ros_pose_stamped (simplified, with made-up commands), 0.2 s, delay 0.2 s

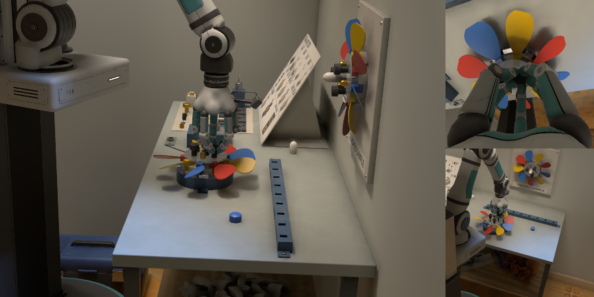R 481 92 96, 0 0 -100, -68 -73 0, 17, tips 0 -16 146, 15 -9 146, 13 11 146, -6 15 146, -15 -2 146. Camera 1183 -1358 614, -40 86 -31, 90 43 3
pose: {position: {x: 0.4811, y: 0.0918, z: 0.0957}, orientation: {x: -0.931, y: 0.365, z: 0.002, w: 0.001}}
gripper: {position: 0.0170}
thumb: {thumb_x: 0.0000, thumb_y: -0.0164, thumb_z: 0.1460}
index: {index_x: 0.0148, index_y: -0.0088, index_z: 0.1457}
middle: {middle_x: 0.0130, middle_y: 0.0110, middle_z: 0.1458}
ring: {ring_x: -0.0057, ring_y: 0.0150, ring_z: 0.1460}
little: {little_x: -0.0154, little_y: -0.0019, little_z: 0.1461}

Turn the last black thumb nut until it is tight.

pose: {position: {x: 0.4812, y: 0.0903, z: 0.0949}, orientation: {x: -0.930, y: 0.366, z: 0.002, w: 0.000}}
gripper: {position: 0.0200}
thumb: {thumb_x: 0.0000, thumb_y: -0.0175, thumb_z: 0.1461}
index: {index_x: 0.0158, index_y: -0.0089, index_z: 0.1457}
middle: {middle_x: 0.0138, middle_y: 0.0115, middle_z: 0.1459}
ring: {ring_x: -0.0071, ring_y: 0.0164, ring_z: 0.1454}
little: {little_x: -0.0164, little_y: -0.0018, little_z: 0.1462}
